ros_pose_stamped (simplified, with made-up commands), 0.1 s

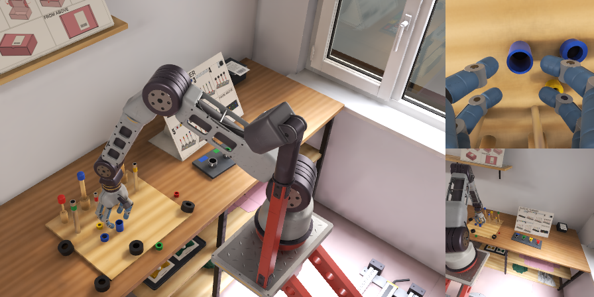R 765 217 55, 0 -1 -100, 9 100 -1, 41, tips 18 -28 147, 18 28 147, -18 29 147, -18 -28 147. Base. Camera -217 962 1425, 45 -61 -65, -77 -64 6
pose: {position: {x: 0.7654, y: 0.2175, z: 0.0552}, orientation: {x: -0.044, y: -0.999, z: 0.003, w: 0.001}}
gripper: {position: 0.0406}
thumb: {thumb_x: 0.0183, thumb_y: -0.0282, thumb_z: 0.1467}
index: {index_x: 0.0184, index_y: 0.0284, index_z: 0.1465}
middle: {middle_x: -0.0184, middle_y: 0.0285, middle_z: 0.1467}
ring: {ring_x: -0.0184, ring_y: -0.0277, ring_z: 0.1470}
base: {forward: 0.0000, left: 0.0000, turn_left: 0.000}

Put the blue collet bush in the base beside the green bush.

pose: {position: {x: 0.7652, y: 0.2175, z: 0.0471}, orientation: {x: -0.044, y: -0.999, z: 0.003, w: 0.000}}
gripper: {position: 0.0305}
thumb: {thumb_x: 0.0183, thumb_y: -0.0243, thumb_z: 0.1462}
index: {index_x: 0.0184, index_y: 0.0240, index_z: 0.1460}
middle: {middle_x: -0.0184, middle_y: 0.0241, middle_z: 0.1462}
ring: {ring_x: -0.0184, ring_y: -0.0227, ring_z: 0.1460}
base: {forward: 0.0000, left: -0.0001, turn_left: 0.000}
